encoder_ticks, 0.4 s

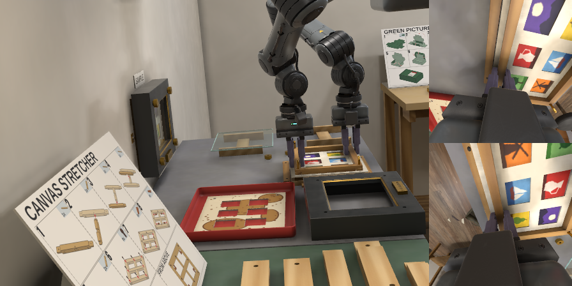R joints 69 -14 -120 99 -69 -24 114, 184 86 920, 0 0 -100, 100 1 0, 18. L joints 73 37 -115 110 -60 -25 70, 335 175 920, 0 0 -100, -100 0 0, 15. Torso joints 595. Base. Camera 361 1790 1349, 11 -97 -22, -99 -9 -10
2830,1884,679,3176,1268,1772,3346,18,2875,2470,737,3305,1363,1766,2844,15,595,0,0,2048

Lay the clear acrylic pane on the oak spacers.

2832,1885,681,3178,1266,1773,3348,30,2877,2472,738,3309,1361,1766,2846,30,595,0,0,2048
